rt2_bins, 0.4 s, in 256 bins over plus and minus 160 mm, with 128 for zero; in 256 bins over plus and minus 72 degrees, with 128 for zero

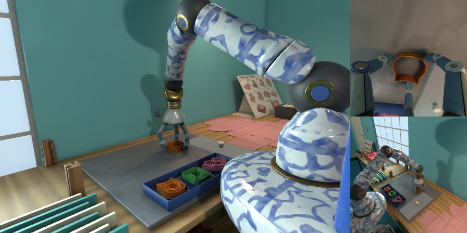R 581 -26 34, 0 0 -100, -27 -96 0, 81, tips 0 -49 146, 43 24 146, -42 24 147. Base. Camera -122 499 354, 78 -59 -23, -61 -79 -3

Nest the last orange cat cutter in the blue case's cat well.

0 128 128 128 128 128 128 131 128 134 128 124 125 128 133 125 128 128 128 128
